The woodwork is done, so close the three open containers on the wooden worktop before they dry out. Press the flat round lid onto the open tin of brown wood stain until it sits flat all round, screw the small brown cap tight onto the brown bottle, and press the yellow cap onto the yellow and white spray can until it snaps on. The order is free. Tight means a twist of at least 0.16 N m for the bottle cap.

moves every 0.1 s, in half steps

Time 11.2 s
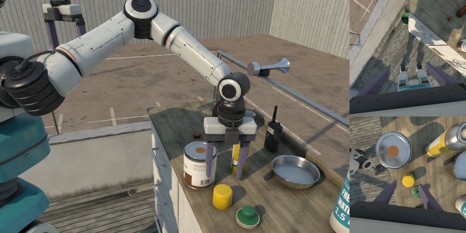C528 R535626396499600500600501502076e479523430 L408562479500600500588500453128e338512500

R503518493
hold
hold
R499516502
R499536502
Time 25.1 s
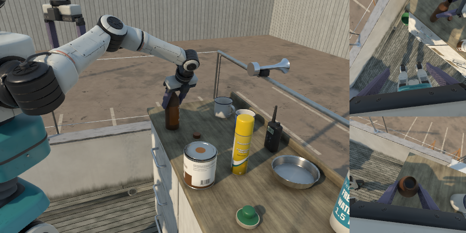C528 R496623510473586543585500553065e452536450 L408563479500600500588500453128e338512500

hold
hold
hold
hold
hold
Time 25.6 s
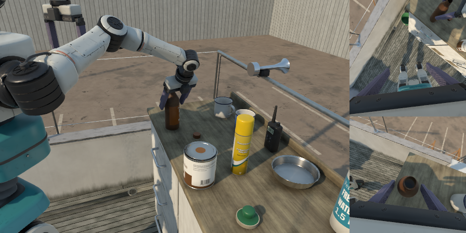C528 R496624510473586543585500553091e452536450 L408563479500600500588500453128e338512500

hold
hold
R508472488 L515510505503504495462
R516444475499498497461 L533522511503510488500
R521422468501490494500 L547532518505516485500
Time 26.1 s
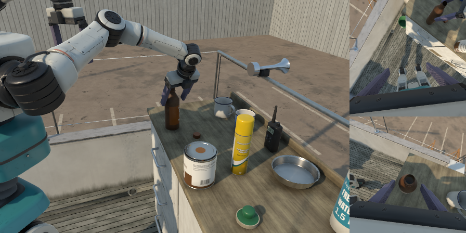C528 R498616507474587542584499554091e451532450 L413566481506600501586496449125e338514501

R524420467503478488500 L556536522507518479500
R526432472506458478500 L561540522508518477500
R524450478508440468500 L562538522508518477500
R523464484509426462500 L562538522510520478500
R521472488510420460500 L560538523510520478500
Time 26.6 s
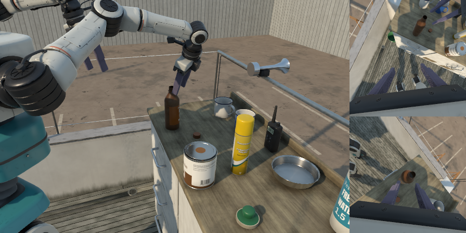C528 R504600500478591535543477587052e452524447 L429576487526596506573484433090e341522504

R522480486509418462500 L561538522510518478500
R521486488506416463500 L561538522512516479500
R521492488505414465500e511496494 L561538522514518480500
R521498488504414467500 L561538522515518478500
R522500486505414469500 L561536522515516478500
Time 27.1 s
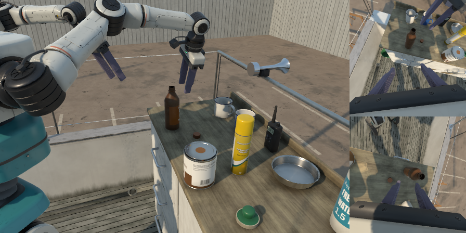C528 R510598497485596525459471587052e454523446 L446587492546588510557480420090e343532507

R522502486502412472500 L561536522514516480500
R522502486501412474500 L561536522516516481500e512532503
R521504488500412476500 L560536523516516479500e513530501
R521508488498410477500 L560536523516516479500
R521520488497412479500 L561536522518514480500
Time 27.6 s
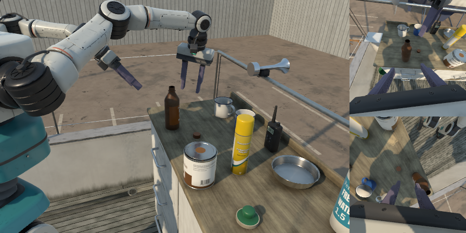C528 R516599493492599513404488525052e457526445 L463597498563576514540483410090e347541507

R521542488497414483500 L560536523518512480500
R521566488496416485500 L558534523518514480500
R521592488493420486500 L558536523520512481500
R518608489494422489500 L558534523520512481500
R518606489493430490500 L555532519517510482500
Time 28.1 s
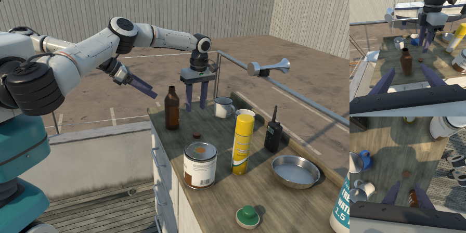C528 R521619490497600505409499458052e461537447 L477606503576562517528493404090e353552505

R515592492494438493500 L546526519516508485500
R510570493495454496500 L535520514512506488500
R509548495497468496500 L524514511509504491500
R504524500499484497500 L511506505
hold
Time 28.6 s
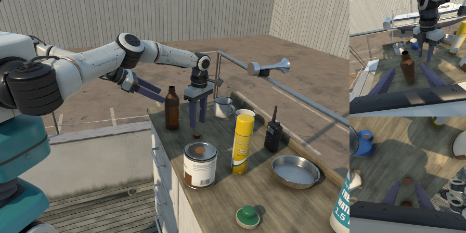C528 R524636488500600500432500426052e464548446 L486611506583553518522500402090e357560503

hold
L500500500
R500502500500500500500 L502502501
R498512499 L512512503
R498526499 L525522507502500501500
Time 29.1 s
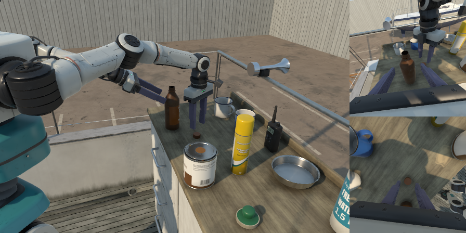C528 R523637488501600500432500426052e464548446 L488612506583553518522499402090e358560502

R498540499 L539532511
R500546500 L545538512
R500544500 L543536511
R500536500 L535530510
R500524500 L523520507
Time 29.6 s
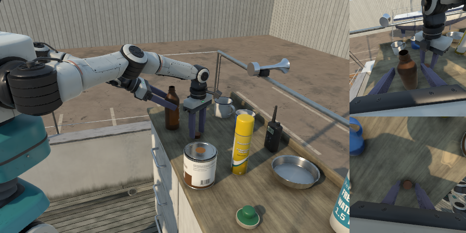C528 R523648488500600500432500426052e466556445 L499621509583553519522500402090e370564494

R500514500 L514510504500498500500
R500506500 L507504503
hold
L500500500
R500500500500500500473 L500500500500500500469
L500500500
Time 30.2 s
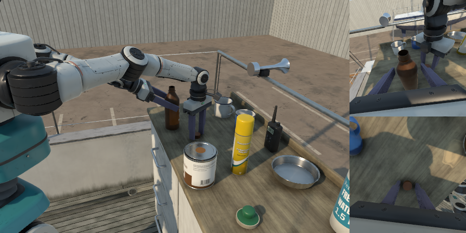C528 R523650488500600500432500427052e467557445 L500622509582553519523500403090e372565491

hold
hold
hold
hold
hold
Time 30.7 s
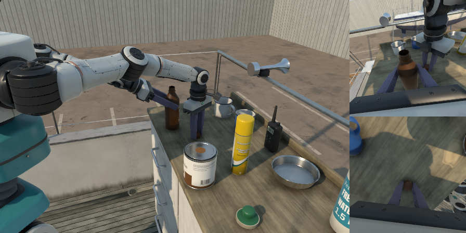C528 R523650488500600500432500427031e467557445 L500622509582553519523500403063e372565491

hold
R500496500500500500493
R500482500500500500504
R499462502
R494434504500496500500
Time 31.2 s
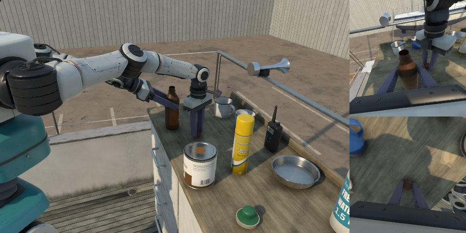C528 R523646488500600500432500427031e466554446 L500622509582553519523500403063e372565491

R489412508499490502500
R487402509499488502500
R488402507498486499500
R487400509498486499500
R486400511499486502500
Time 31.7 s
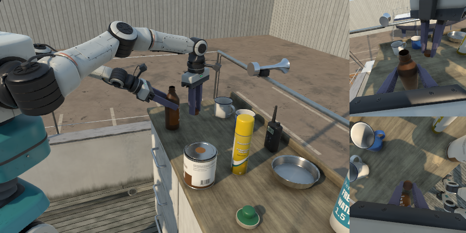C528 R520620491501600500441500419031e459538448 L500622509583553519523500403063e372565491

R487404509499486502500
R487408509500486500500
R482422514500482500500
R480438515500480500500
R476460518500476500500
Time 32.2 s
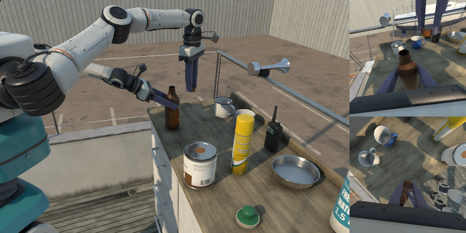C528 R516598494500600500453500412031e457528446 L500622509583553519523500403063e372565491

R472480522500470500500
R468492525499468502500
R468498525499468502500
R468502525500466500500
R467502524500466500500
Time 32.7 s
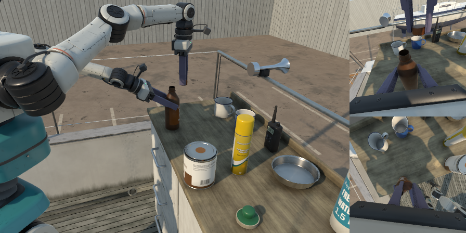C528 R509594500500600500479500402031e455528447 L500622509583553519523500403063e372565491

R469500523500470500500
R476502518502474501500
R483508512502482501500
R490512507500492500500
R496510503
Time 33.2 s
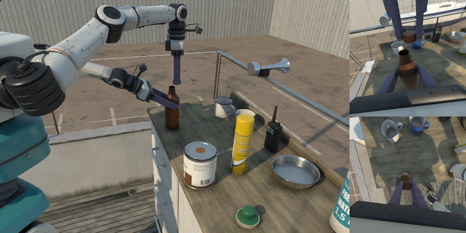C528 R502595505500600500503500400031e452529449 L500622509583553519523500403063e372565491

R501504503500498500500
R502500501
hold
R497500501
R486504507
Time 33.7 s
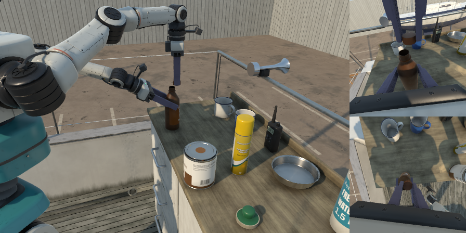C528 R502596505500600500504500400031e452530449 L500622509583553519523500403063e372565491

R476510513
R475510515
R480508510
R489508504
R497510501
